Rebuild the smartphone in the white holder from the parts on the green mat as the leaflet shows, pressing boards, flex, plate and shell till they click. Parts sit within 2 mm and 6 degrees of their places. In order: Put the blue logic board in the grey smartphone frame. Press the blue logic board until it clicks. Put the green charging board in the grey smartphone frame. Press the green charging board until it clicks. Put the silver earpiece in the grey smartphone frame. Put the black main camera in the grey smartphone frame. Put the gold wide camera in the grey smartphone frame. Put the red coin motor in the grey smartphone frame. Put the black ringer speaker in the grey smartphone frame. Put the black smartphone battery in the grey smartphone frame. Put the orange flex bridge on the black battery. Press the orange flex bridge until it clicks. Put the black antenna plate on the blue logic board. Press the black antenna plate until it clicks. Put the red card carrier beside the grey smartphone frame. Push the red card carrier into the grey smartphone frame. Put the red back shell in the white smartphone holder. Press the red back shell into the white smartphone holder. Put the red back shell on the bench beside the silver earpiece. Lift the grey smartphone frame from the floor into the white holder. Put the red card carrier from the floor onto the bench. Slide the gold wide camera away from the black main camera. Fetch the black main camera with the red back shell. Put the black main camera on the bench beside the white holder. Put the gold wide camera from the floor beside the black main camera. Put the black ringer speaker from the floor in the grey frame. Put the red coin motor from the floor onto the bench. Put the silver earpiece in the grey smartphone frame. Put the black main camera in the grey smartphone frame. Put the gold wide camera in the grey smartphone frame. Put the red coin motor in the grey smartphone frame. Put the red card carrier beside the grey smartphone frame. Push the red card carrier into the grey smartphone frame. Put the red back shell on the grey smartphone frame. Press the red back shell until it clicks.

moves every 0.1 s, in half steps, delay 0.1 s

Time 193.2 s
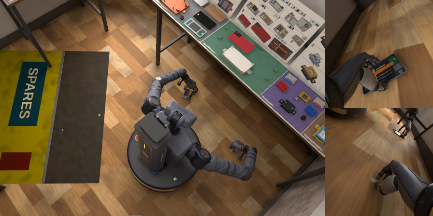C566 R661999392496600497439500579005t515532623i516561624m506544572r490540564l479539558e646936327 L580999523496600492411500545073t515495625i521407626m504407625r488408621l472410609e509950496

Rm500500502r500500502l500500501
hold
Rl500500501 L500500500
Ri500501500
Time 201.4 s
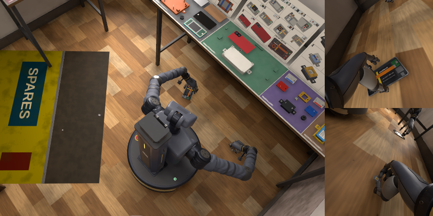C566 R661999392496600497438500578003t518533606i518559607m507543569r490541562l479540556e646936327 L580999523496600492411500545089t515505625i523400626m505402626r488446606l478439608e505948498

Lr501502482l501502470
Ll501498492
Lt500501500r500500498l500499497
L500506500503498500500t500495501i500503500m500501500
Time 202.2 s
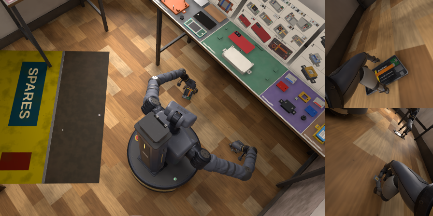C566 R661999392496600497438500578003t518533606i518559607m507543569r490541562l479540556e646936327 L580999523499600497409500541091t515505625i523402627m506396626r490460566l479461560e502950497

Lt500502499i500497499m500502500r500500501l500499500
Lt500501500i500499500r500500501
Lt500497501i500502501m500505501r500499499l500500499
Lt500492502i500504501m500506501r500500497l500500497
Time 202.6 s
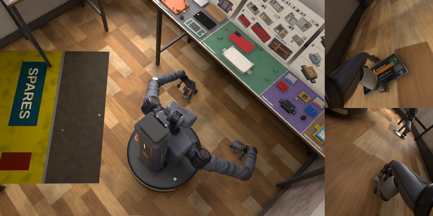C566 R661999392496600497438500578003t518533606i518559607m507543569r490541562l479540556e645936327 L580999523500600498409501540091t515504625i524398626m507398625r490460566l479460559e503951496

Lt500492501i500504501
Lt500492501i500502501m499506501r500500497l501500498
Lt501488501i500503501m499507501r500500497l501499498
Lt501487501i500504501m499508501r500500497l501499498
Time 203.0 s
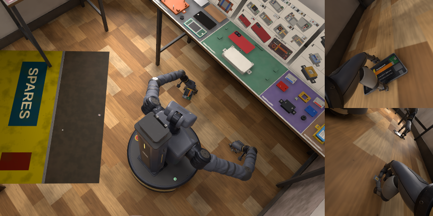C566 R661999392496600497438500578003t518533606i518559607m507543569r490541562l479540556e646936327 L580999524500600498409501540083t515499626i523402627m507400626r490460563l479460556e503951496

Lm500507500r500500497l500500498
Li500503500r500500497l500500498
Lt500490500i500504501l500500498
Lt500489500r500499498l500499498
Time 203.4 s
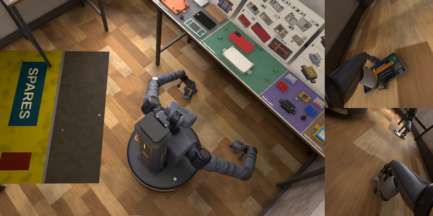C566 R661999392496600497438500578003t518533606i518559607m507543569r490541562l479540556e646936327 L580999524500600498409501540076t515495626i524405627m506405626r490460559l479460554e503951496

L500506497500500500500i499504500m500504500
Li499505500l500499499
Lt500489500r499499499l500499499
Lt500488499i500504500m500504500
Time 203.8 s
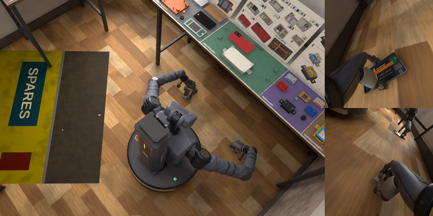C566 R661999392496600497438500578003t518533606i518559607m507543569r490541562l479540556e646936327 L580999524500600499408500540075t515495626i523406627m506405626r491459557l478459552e503951496

Lr499499499
L498504499t500487499i500505500m500505500r500498499
L498500499t500486499i500507500m500507500
L498496499
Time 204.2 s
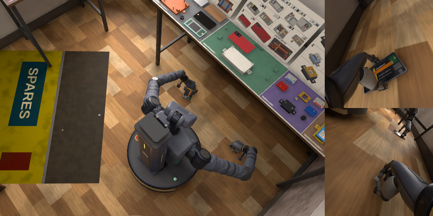C566 R661999392496600497438500578003t518533606i518559607m507543569r490541562l479540556e646936327 L580999524500600499408500540074t515494625i523406626m506405625r490458556l478458551e503951496

L498492499t501485499i500509500m500509500
L500488500
L502488501
L500488500
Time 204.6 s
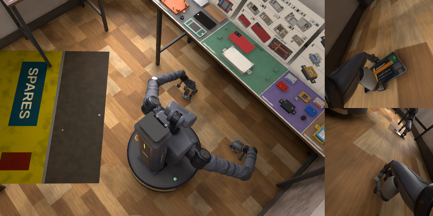C566 R661999392496600497438500578003t518533606i518559607m507543569r490541562l479540556e646936327 L580999523500600498409500540073t515494625i524406626m507406625r490457556l478458551e502950497

L500492500
hold
hold
hold
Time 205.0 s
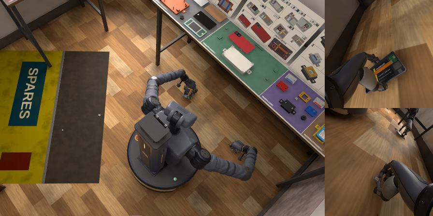C566 R661999392496600497438500578003t518533606i518559607m507543569r490541562l479540556e646936327 L580999524500600498409500540073t515495625i524407626m507406625r490457556l478458551e501950497

hold
hold
L501498498t502483500
hold
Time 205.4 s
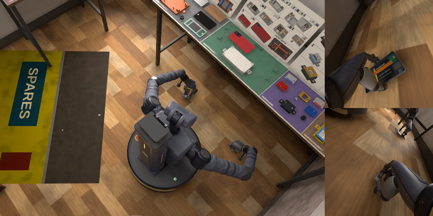C566 R661999392496600497438500578003t518533606i518559607m507543569r490541562l479540556e646936327 L580999524500600498409500540073t515495625i524407626m507406625r490457556l478458551e501950497

L500498500
hold
hold
R498500499500502500500 L502496501
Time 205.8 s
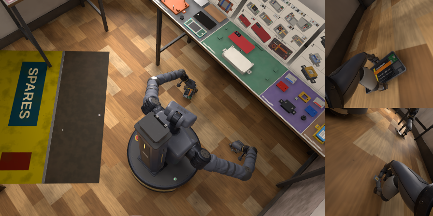C566 R661999392496600497438500578003t518533606i518559607m507543569r490541562l479540556e646936327 L580999523500600498409500540073t516494625i524406626m507406625r490457556l478458551e501950497

R495498496500510500500t500502499i500498500 L500488500504500498500
R489496491500520500500 L497478497508498497500
R483494485500532500500 L484478491510492498500
R476494482500542503500 L472482483508486497500
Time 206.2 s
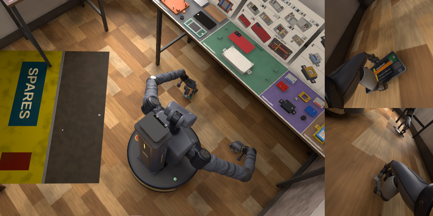C566 R660999391496600497444500583003t518533606i518559608m507543569r490541562l479540556e645935324 L580999523501600501408500540073t516494625i524406626m507406625r490457556l478458551e498948498

R472492478500550503500 L457488476505480497500
R470490476500554503500 L447494469503476500500e425468506
R469490475502554501500 L443498465500474500500
R470492476500552500500e496460465 L444498467500474500500
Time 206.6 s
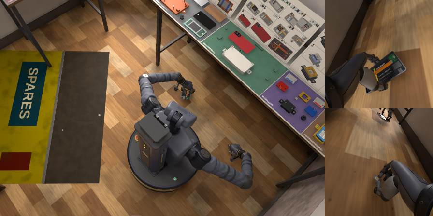C566 R654999386494600499476500597003t518533606i518559608m507543569r490541562l479540556e643930311 L572999519501600506404499527073t516494625i524406626m507406625r490457556l478458551e483943500

R476494482499544502500e506460487 L454498473500480500500t500484499i499509501
R482494490500532503500e513464506 L468498479498484499500
R483496493502526501500 L474498485498486499500
R483496493502526501500 L474498485500486500500
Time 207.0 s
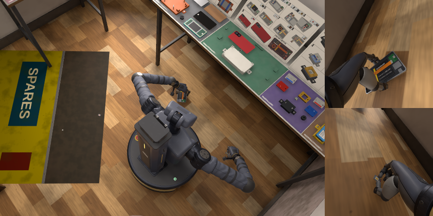C566 R649999383492600501508500600003t518533606i518559608m507543569r490541562l479540556e643922307 L562999513501600506401500511073t516494625i524406626m507406625r490457556l478458551e471938499

R485494487502530501500e522458535 L463498478500484503500
R483494480499536502500e508478512 L451498470499478502500
R483496483497532500500e498492493 L444498467500474500500
R488500487497522500500 L443498465500472500500
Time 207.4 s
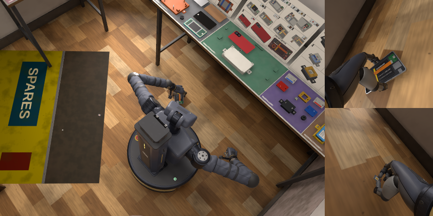C566 R645999380492600504531499595003t518533606i518559608m507543569r490541562l479540556e647914313 L554999508499600506400499498073t516494625i524406626m507406625r490457556l478458551e464935498

R492500493499510502500 L447498469501474498500
L450498472501476498500
R500500500500500500500 L459498477500480500500
L471498485502484501500
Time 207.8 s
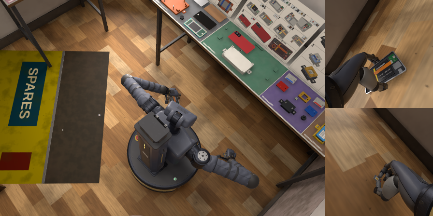C566 R643999379492600503540500592003t518533606i518559608m507543569r490541562l479540556e647914312 L542999501499600506402500479073t516494625i524406626m507406625r490457556l478458551e453933492

L484500491
hold
Ri501497498
L500498500
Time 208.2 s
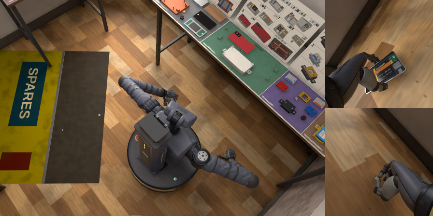C566 R643999379492600503540500592003t518533606i518559608m507543569r490541562l479540556e647914312 L538999499498600507404500472073t516494625i524406626m507406625r490457556l478458551e449932490

hold
R500498500
R500494500 L500494500
R500488500e498490499 L500486500t499483499m500508499e500486500
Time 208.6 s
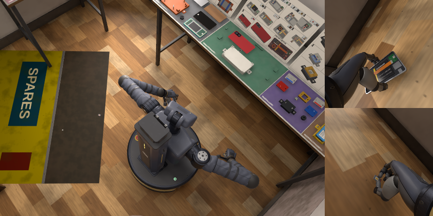C566 R643999379492600503540500592003t518533606i519559608m507543569r490541562l479540556e647914312 L538999499498600507404500472073t516494625i524406626m507406625r490457556l478458551e449932490

R500482500e500482500 L500478500e500478500
R500474500e500474500 L500474500e500474500
R500470500e500470500 L500470500e500470500
R500462500e500462500 L500462500e500462500
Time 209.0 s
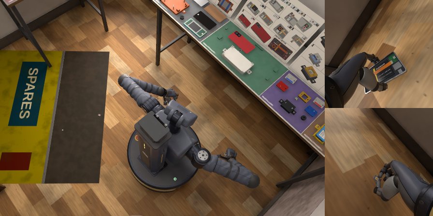C566 R643999379492600503540500592003t518533606i519559608m507543569r490541562l479540556e647910312 L538999499498600507404500472073t514494625i524406626m507406625r490457556l478458551e449928490

R500456500e500456500 L500456500e500456500
R500450500e500452500 L500450500e499452502
R500448500e500450497 L500446500e499450502
R500450500e500452497 L500448500t502483500e499450502
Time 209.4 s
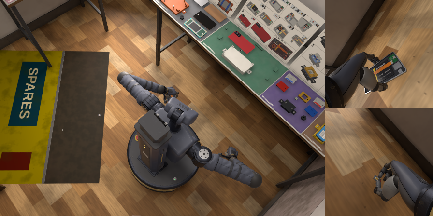C566 R643999379492600503540500592003t518533606i519559608m507543569r490541562l479540556e647901312 L538999499498600507404500472073t514494625i524406626m507406625r490457556l478458551e449919490

R500452500e498454499 L500452500e499454502
R500458500e500458500 L500458500e500458500
R500460500e500460500 L500458500e500458500
R500458500e500458500 L500458500e500458500
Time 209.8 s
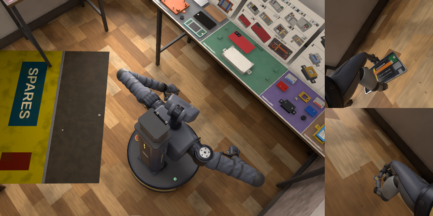C566 R644999379492600503540500592003t518533606i519559608m507543569r490541562l479540556e647891311 L538999499498600507404500472073t515495625i524406626m507406625r490457556l478458551e449909490

R500460500e502458501 L501458498e500458500
R500460500e502458501 L500458500e500458500
R500460500e502460501 L500460500e500460500
R500456500e498458499 L500458500e500458500
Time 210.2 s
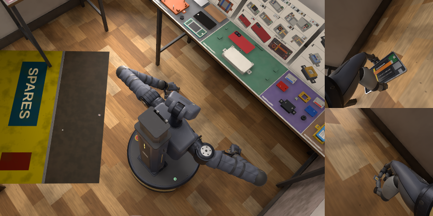C566 R644996379492600503540500592003t518533606i519559608m507543569r490541562l479540556e647882311 L538993499498600507404500472073t515495625i524406626m507406625r490457556l478458551e449900490

R500454500e498456499 L500454500e500454500
R500456500e502456501 L500454500e500454500
R500456500e502456501 L500454500e500456500
R500458500e502458501 L500456500e500458500
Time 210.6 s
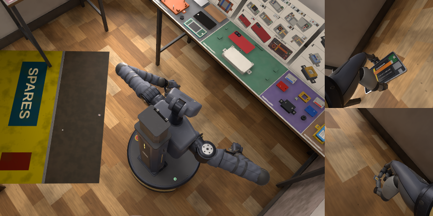C566 R644987379492600504540500592003t518533606i519559608m507543569r490541562l479540556e647872311 L538984499498600507404500472073t515495625i524406626m507406625r490457556l478458551e449891490

R500458500e500460500 L500458500e500458500
R498458499e500458500 L500456500e500456500
R500458500e500456500 L500456500e500456500
R500454500e500456500 L500454500e500454500
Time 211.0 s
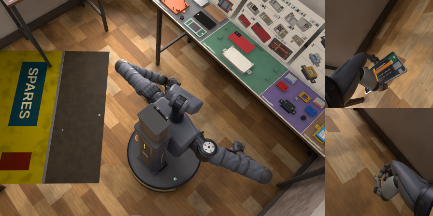C566 R643977379492600503540500592003t518533606i519559608m507543569r490541562l479540556e647863311 L538975499498600507404500472073t515495625i524406626m507406625r490457556l478458551e449882490

R500454500e500454500 L500454500e500454500
R500452500e500454500 L500452500e500452500
R500454500e500454500 L500452500e500452500
R500454500e500454500 L500452500e500454500
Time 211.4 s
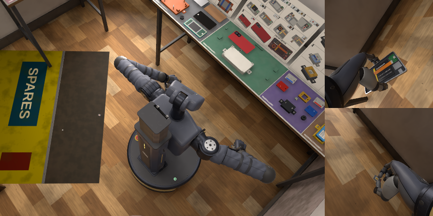C566 R644968379492600503540500592003t518533606i519559608m507543569r490541562l479540556e647853311 L538965499498600507404500472073t515495625i524406626m507406625r490457556l478458551e449872490

R500458500e502456501 L500456500e500456500
R500458500e502458501 L500458500e500458500
R500458500e500458500 L500458500e500458500
R500456500e500458500 L500456500e500456500
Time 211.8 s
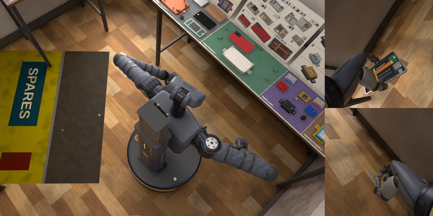C566 R644958379492600503540500592003t518533606i519559608m507543569r490541562l479540556e647844311 L538955499498600507404500473073t515495625i524406626m507406625r490457556l478458551e449862490

R500456500e500456500 L500454500e500454500
R500454500e500454500 L500454500t500483499e500454500
R500454500e500456500 L500454500e500456500
R500458500e500458500 L500456500e500458500
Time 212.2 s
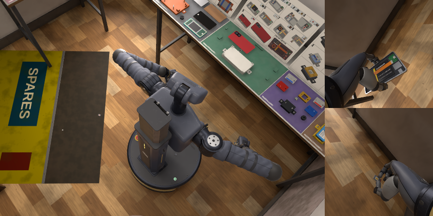C566 R644949379492600503540500592003t518533606i519559608m507543569r490541562l479540556e647834311 L538946499498600507404500472073t515495625i524406626m507406625r490457556l478458551e449853490

R500458500e500458500 L500456500e500456500
R500456500e500456500 L500456500e500456500
R500456500e500456500 L500456500e500456500
R500458500e502458501 L500458500e500458500
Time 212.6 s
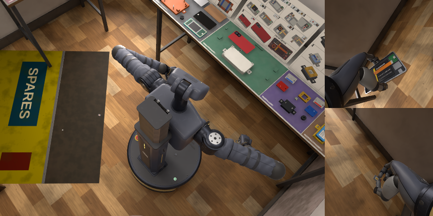C566 R644939379492600503540500592003t518533606i519559608m507543569r490541562l479540556e647825311 L538937499498600507404500472073t515494625i524406626m507406625r490457556l478458551e449843490

R500462500e500462503 L500462500e500460500
R500468500e500468503 L500468500e501466498
R500476500e500474503 L500474500e501472498
R500482500e500482503 L501480498e500480500
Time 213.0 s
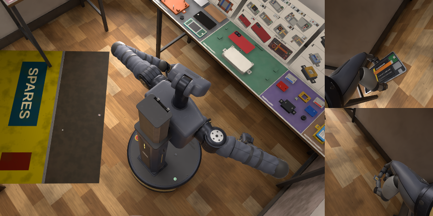C566 R644931379492600503540500592003t518533606i519559608m507543569r490541562l479540556e647817312 L538929499498600507404500472073t515494625i524406626m507406625r490457556l478458551e449835490

R500488500 L501486498e500488500
hold
hold
hold
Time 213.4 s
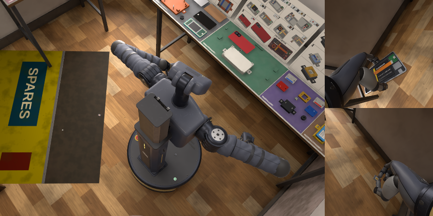C566 R643929379492600503540500592003t518533606i519559608m507543569r490541562l479540556e647814312 L538926499498600507404500472073t515494625i524406626m507406625r490457556l478458551e450832490

L499496502
R500492500e498492499 L499490502e500490500
R500482500e498482499 L500482500e500482500
R501472498e500472500 L500472497e500474500
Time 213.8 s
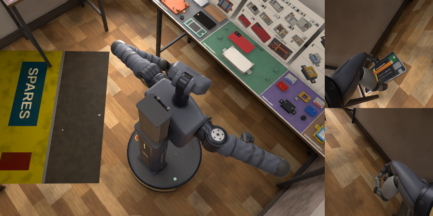C566 R643928379492600503540500592003t518533606i519559608m507543569r490541562l479540556e647813312 L538925499498600507404500472073t515494625i524406626m507406625r490457556l478458551e450832490

R498464499e500464500 L498464499e500464500
R500456500e500456500 L500454500e499454502
R500448500e500450497 L500446500e499450502
R500446500e498448496 L500446500e497450503
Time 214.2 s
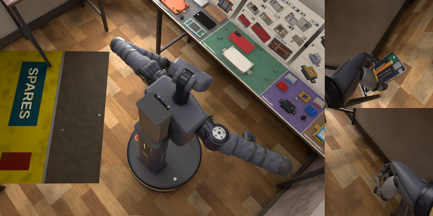C566 R644920379492600504540500592003t518533606i519559608m507543569r490541562l479540556e647806312 L538918499498600507404500472073t515494625i524406626m507406625r490457556l478458551e449824490

R500452500e500454497 L500452500e499454502
R500460500e502460501 L500460500e500460500
R498462499e500460503 L500460500e500460500
R498458499e500458500 L500458500e500458500
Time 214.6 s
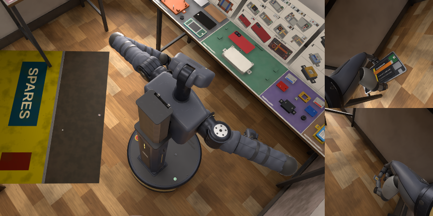C566 R644910379492600504540500592003t518533606i519559608m507543569r490541562l479540556e647796311 L538908499498600507404500472073t515494625i524406626m507406625r490457556l478458551e449814490

R500456500e500458500 L500454500e500456500
R500456500e500456500 L500454500e500456500
R500456500e500456500 L500454500e500454500
R500454500e500456500 L500454500e500454500
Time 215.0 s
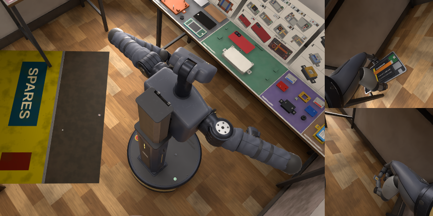C566 R643901379492600503540500592003t518533606i519559608m507543569r490541562l479540556e647787311 L538898499498600507404500472073t515494625i524406626m507406625r490457556l478458551e449805490

R500454500e500456500 L500454500e500454500
R500456500e502456501 L500456500e500456500
R500458500e502458501 L500456500e500458500
R500458500e500458500 L500458500e500458500
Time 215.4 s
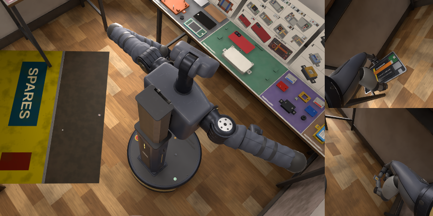C566 R643891379492600503540500592003t518533606i519559608m507543569r490541562l479540556e647777311 L538889499498600507404500472073t515494625i524406626m507406625r490457556l478458551e449795490

R500456500e500458500 L500456500e500456500
R500456500e500456500 L500456500e500456500
R500458500e500456500 L500456500e500456500
R500456500e500456500 L500454500e500454500
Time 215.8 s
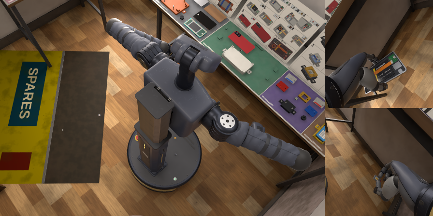C566 R644882379492600503540500592003t518533606i519559608m507543569r490541562l479540556e647768311 L538879499498600507404500472073t515494625i524406626m507406625r490457556l478458551e449786490

R500456500e500456500 L501454498e500454500
R500462500e500460503 L500462500e501460498
R500472500e502470504 L498472499e501470498
R500484500e500482503 L500482500e500482500
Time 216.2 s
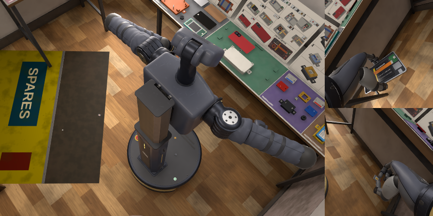C566 R644873379492600504540500592003t518533606i519559608m507543569r490541562l479540556e647759311 L538870499498600507404500472073t515494625i524406626m507406625r490457556l478458551e449777490

hold
L500496500
hold
hold
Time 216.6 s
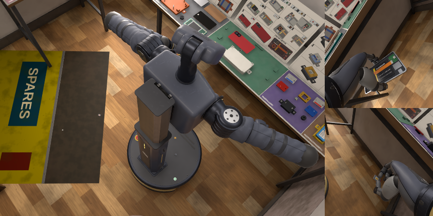C566 R644871379492600503540500592003t518533606i519559608m507543569r490541562l479540556e647757312 L538869499498600507404500472073t515494625i524406626m507406625r490457556l478458551e449775490

hold
L500480500500498500500
L500458500
L500440500500496500500
